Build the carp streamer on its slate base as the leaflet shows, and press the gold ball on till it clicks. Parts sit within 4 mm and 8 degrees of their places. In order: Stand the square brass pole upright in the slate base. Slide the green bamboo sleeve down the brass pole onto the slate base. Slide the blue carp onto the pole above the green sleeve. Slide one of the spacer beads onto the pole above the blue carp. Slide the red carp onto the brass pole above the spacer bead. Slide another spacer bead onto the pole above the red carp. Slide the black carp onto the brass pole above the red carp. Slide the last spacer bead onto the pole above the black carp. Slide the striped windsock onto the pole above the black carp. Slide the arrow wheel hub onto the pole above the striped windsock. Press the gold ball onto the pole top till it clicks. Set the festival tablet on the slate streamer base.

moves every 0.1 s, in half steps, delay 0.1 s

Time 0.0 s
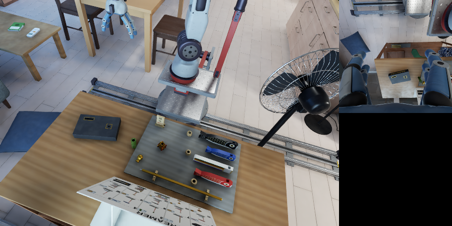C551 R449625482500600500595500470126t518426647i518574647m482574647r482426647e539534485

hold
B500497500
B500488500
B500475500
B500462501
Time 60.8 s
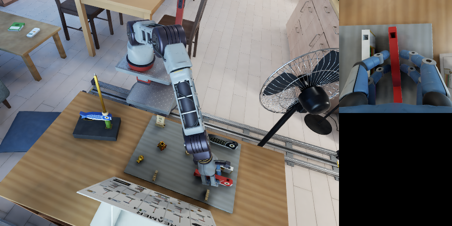C551 R565698331545588485468500405026t519478646i518520645m482520645r482480645e507595416

Rt500501500i500499500m500499500r500501500
Rt500505500i500494500m500494500r500506500
Rt500508500i500490500m500491500r500510500
Rt500505500i500496500m500496500r500504500
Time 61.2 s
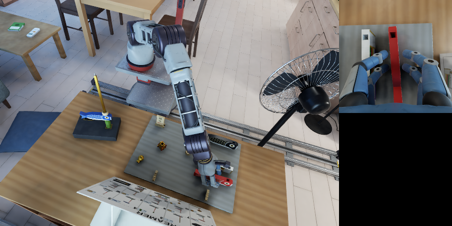C551 R565698331545588485468500405026t519479646i518521646m482521646r482479647e507595416

Rt500506498i500491497m500491497r500509497
Rt500501500i500499500m500499500r500501500
hold
Rt500507498i500490497m500490497r500510497
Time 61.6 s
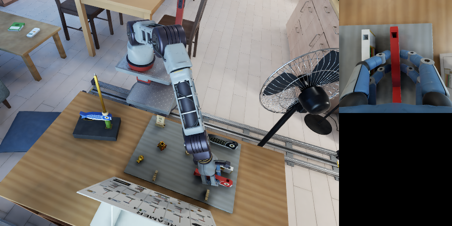C551 R565698331545588485468500405016t519483646i518516646m482517646r482484646e507595416

Rt500516493i500477489m500477489r500523489
Rt500521490i500470484m500470484r500530484
hold
Ri500472485
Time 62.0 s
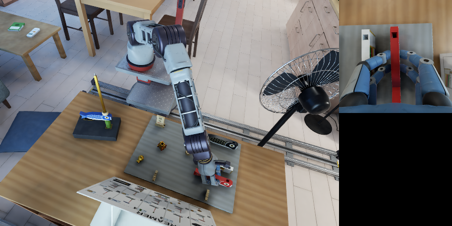C551 R565698331545588485468500405012t519486646i518514645m482514645r482486645e507595416

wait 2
R498476501
R492452503
R473438510
R450438518500496500500
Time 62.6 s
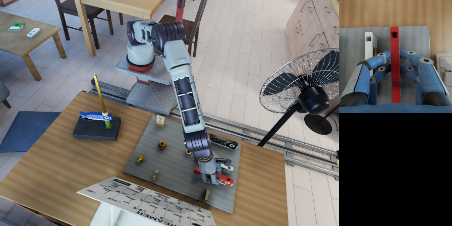C551 R564691332545588485468500405012t519486646i518514645m482514645r482486645e505589419

R428440528500494500500
R414450532502494499500
R407454534502494499500
R406454535500494500500
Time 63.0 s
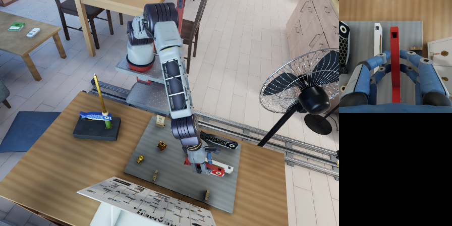C551 R550680337546588486471500404012t519486645i518514645m482514645r482486645e497578424

R407450534500494500500
R408450531501494502500
R410448530503494501500
R410446527503494501500
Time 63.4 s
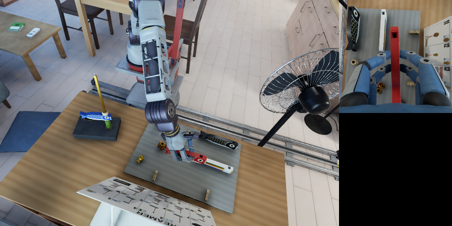C551 R530669344546588488475499403012t519486646i518514645m482514645r482486645e486566431

R411444524500494500500
R411442524500496500500
R411442524501496502500
R412442522501494502500
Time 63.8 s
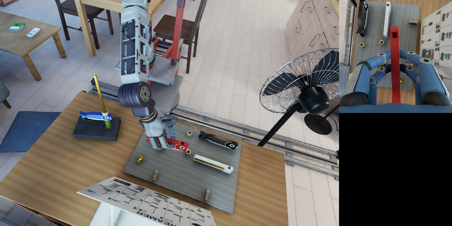C551 R510657350547588490479500402012t519486645i518514645m482514645r482486645e476557439

R413440520
R413438520502496499500
R413440523502494499500
R414442525
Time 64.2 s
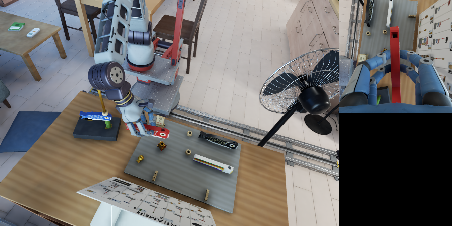C551 R488642355548588492483500401012t519486646i518514645m482514645r482486645e465551448

R413442528501496502500
R411444529501494502500
R414444532500494500500
R413446535500494500500
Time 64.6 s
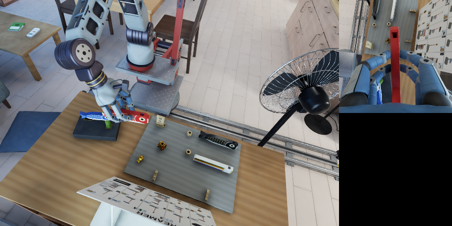C551 R471631361547588493486500401012t519486646i518514645m482514645r482486645e460549453

R412446538500494500500
R412450538502494499500
R413450539m500473486
R413452542503496501500
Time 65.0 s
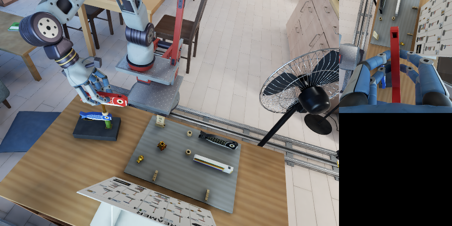C551 R452619369548587495490499400012t519486646i518514645m482514645r482486645e454547459

R415452545501494502500
R418456543500494500500
R431462537500494500500
R447472529
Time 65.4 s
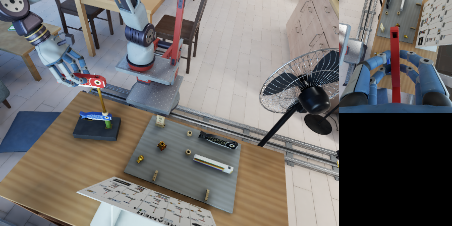C551 R432608379548588497494500400012t519486645i518514645m482514645r482486645e447546463

R469484518
R485494507
hold
R500500500
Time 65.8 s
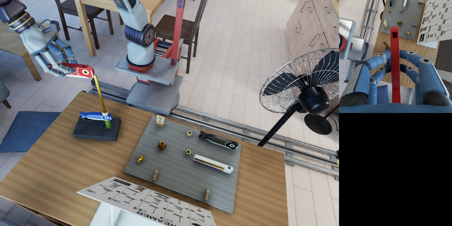C551 R426605383548588498495500400012t519486645i518514645m482514645r482486645e445546464

R500500500
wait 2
R506504517501498502500
R515508533502498503500
R517510541503500505500
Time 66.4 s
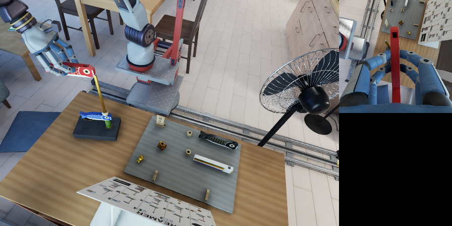C551 R427606385547588499496500400012t519486645i518514645m482514645r482486645e446546465

R516516535503500505500
R510520522
R503526508
R501530502
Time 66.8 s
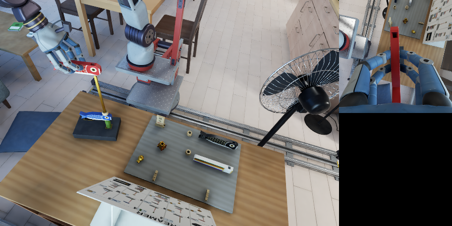C551 R429610391545589500496502400012t519486645i518514645m482514645r482486645e450542471

R502534499499500503500
R502548499
R500560500499500503500
R500570500
